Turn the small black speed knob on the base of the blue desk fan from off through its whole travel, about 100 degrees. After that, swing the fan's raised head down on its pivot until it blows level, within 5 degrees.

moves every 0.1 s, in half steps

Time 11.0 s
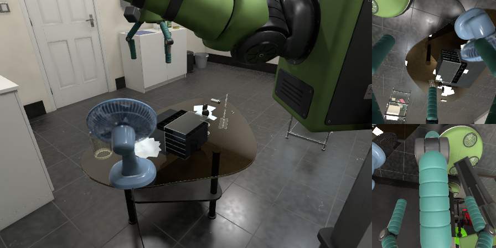C529 R564533462500600500599500510102e628492440 L480536402500600500401500490102e463485334

hold
Le507486496
Le518466492
Le529444491
Le538434490
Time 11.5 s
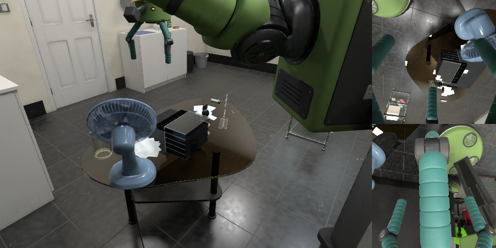C529 R564533462500600500599500510102e628492440 L480536402500600500401500489102e465482334

L502500504502498499500e540432494
L507510521510490492500e527456499
L513520548521478484500e506488503
L518534582535460472500e485520506
L518542611548444459500e474540507
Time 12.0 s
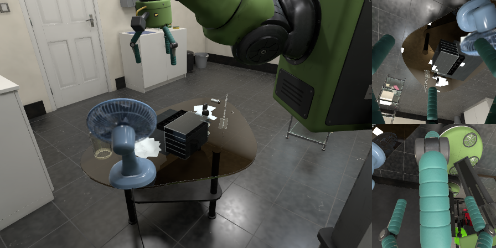C529 R564533462500600500599500510102e628492440 L482538407506599509402508481102e468475334

L517546630555432451500
L516544640561426446500
L513538639564424442500
L508532635566426441500
L506524611559438445500
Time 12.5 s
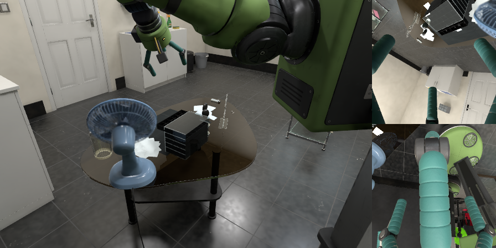C529 R564533462500600500599500510102e628492440 L485547436525579557434557450102e463484336

L505518587550452454500
L502512565540462462500
L502510554536466466500
L505510550537468464500e503462563
L506510556546462452500e491488574
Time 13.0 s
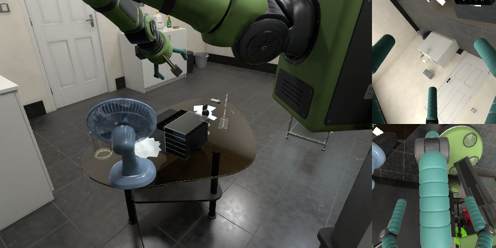C529 R564533462500600500599500510102e628492440 L486550448525553581466583456102e461484342

L503510560558454440500
L493512557569444430500
L484512545576436423500
L478510526581432419500
L475506509583430415500
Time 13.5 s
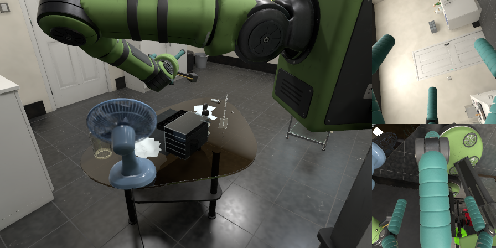C529 R564533462500600500599500510102e628492440 L485552458507507599515599492102e454505352

L472502490584428412500e523738529
L468498474585424410500
L461496458586420407500
L456494445586416407500
L455492436583416406500
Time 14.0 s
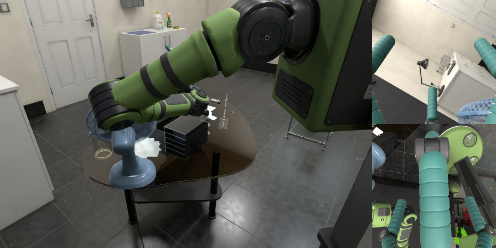C529 R564533462500600500599500510102e628492440 L478551453444465575554554565102e463549358

L462490432583420406500e642668554
L469494428582424409500e664652553
L476498428579428411500e691638552
L484508434568436421500e698612548
L491516443555448433500e685580546
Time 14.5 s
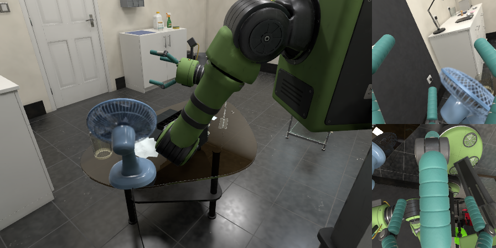C529 R564533462500600500599500510102e628492440 L472550440403488523524484596102e494579367

L498516460536466457500e634548531
hold
L500504491507492492500
L498502496
hold
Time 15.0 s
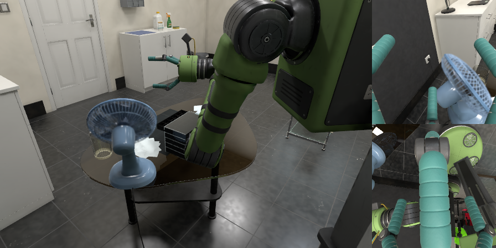C529 R564533462500600500599500510102e628492440 L472551436401500511510471595102e511585371

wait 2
R500504500 L500504500
R500510500e500508500 L500510500e500508500
R500518500e500518500 L500518500e500518500
R500526500e500528500 L500526500e501528502
R500534500e500536500 L501534502e501536502
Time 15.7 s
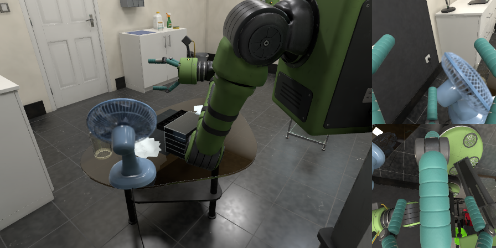C529 R564535462500600500599500510102e628494440 L472554436401500511510471595102e511587371

R500544500e500544500 L501544502e501544502
R500554500e500552500 L500552500e500552500
R500562500e500558500 L500562500e501558497
R500568500e501564502 L500568500e500560496
R500570500e501564502 L500570500e502560495
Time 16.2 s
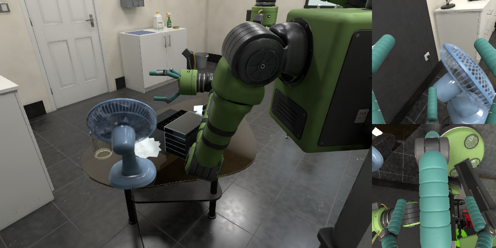C529 R564546462500600500599500510102e629504440 L472564436401500511510471595102e511597371

R500564500e501562502 L500564500e501558497
R500560500e500558500 L500560500e500558500
R500560500e500560500 L500560500e500558500
R500560500e500560500 L500560500e500558500
R500556500e500558500 L500556500e500558500
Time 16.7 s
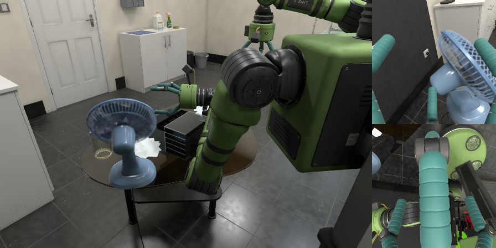C529 R564557462500600500599500510102e629516440 L472575436401500511510471595102e511608370

R500556500e500558500 L500556500e500558500
R500554500e500556500 L500554500e501558502
R500558500e500558500 L500558500e500558500
R500558500e500558500 L500558500e501558502
R500560500e500560500 L500560500e500558500
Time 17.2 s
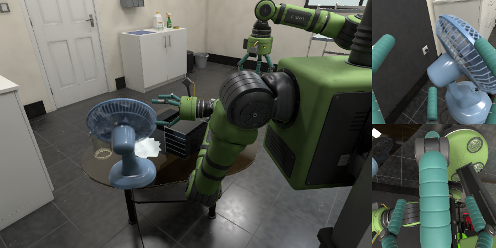C529 R564569462500600500599500510102e629527440 L472587436401500511510471595102e511619370

R500560500e500558500 L500560500e500558500
R500558500e500558500 L500558500e500558500
R500556500e500556500 L500556500e500558500
R500556500e500556500 L500556500e501558502
R500554500e500556500 L500556500e499558503
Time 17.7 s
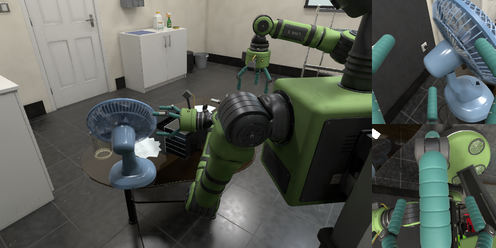C529 R564580462500600500599500510102e629538440 L472599436401500511510471595102e511631370

R500558500e500560500 L500558500e500558500
R500558500e500558500 L500558500e500558500
R500558500e500558500 L500558500e500558500
R500558500e500558500 L500556500e500558500
R500558500e500558500 L500558500e500558500
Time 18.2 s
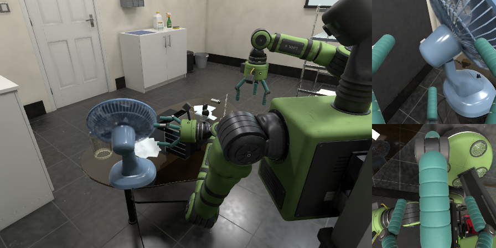C529 R564591462500600500599500510102e629549440 L472610436401500511510471595102e511642370

R500558500e500558500 L500558500e500558500
R500560500e500558500 L500560500e500558500
R500558500e500558500 L500558500e500558500
R500558500e500558500 L500558500e500558500
R500558500e500558500 L500558500e500558500
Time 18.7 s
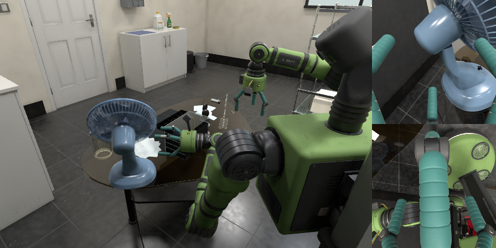C529 R564603462500600500599500510102e629560440 L472621436401500511510471595102e511653370

R500558500e500558500 L500558500e500558500
R500558500e500558500 L500558500e500558500
R500556500e500556500 L500556500e501558502
R500556500e500558500 L500556500e501558502
R500556500e500558500 L500556500e501558502
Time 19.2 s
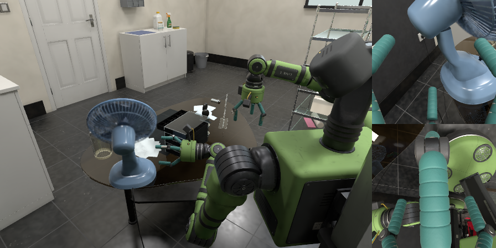C529 R564614462500600500599500510102e629572440 L472632436401500511510471595102e511664370

R500558500e500558500 L500558500e500558500
R500558500e500558500 L500558500e500558500
R500558500e500558500 L500558500e500558500
R500556500e500558500 L500556500e500558500
R500554500e499556498 L500554500e499558503
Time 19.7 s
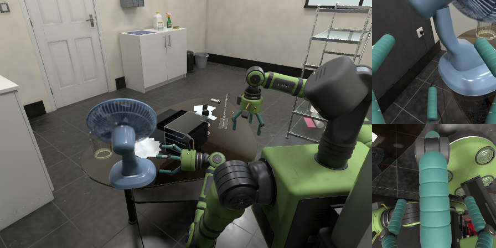C529 R564625462500600500599500510102e629583440 L472643436401500511510471595102e511675370

R500548500e499552498 L500548500e498558505
R500540500e498544496 L500540500e498550505
R500530500e499534498 L500530500e498538505
R500520500e499522498 L500520500e499524503
L500512500
